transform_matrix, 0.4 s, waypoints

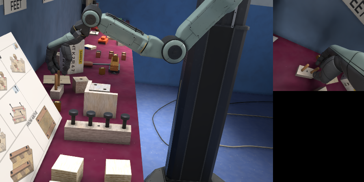R 106 -689 102, 0 1 -100, -31 -95 -1, 26, tips 20 34 149, 27 78 150, 5 79 150, -16 79 145. Base. Camera 1261 -464 478, -93 8 -35, 4 99 11
matrix: 0.952 -0.307 0.003 0.106 -0.307 -0.952 0.007 -0.689 0.001 -0.007 -1.000 0.102; gripper: 0.026; thumb: 0.020 0.034 0.149; index: 0.027 0.078 0.150; middle: 0.005 0.079 0.150; ring: -0.016 0.079 0.145
base: 0.000 0.000 0.000

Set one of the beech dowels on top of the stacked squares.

matrix: 0.952 -0.307 0.003 0.107 -0.307 -0.952 0.001 -0.689 0.003 -0.002 -1.000 0.094; thumb: 0.019 0.034 0.149
